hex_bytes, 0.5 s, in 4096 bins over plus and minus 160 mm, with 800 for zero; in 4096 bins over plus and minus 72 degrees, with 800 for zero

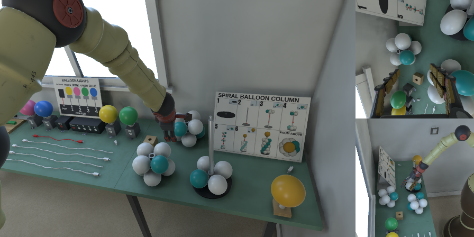R -86 609 738, 1 83 56, -10 55 -83, 89. Camera 822, -6 60 80, 99 10 0

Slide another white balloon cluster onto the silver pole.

86464DABC80E8668AF538
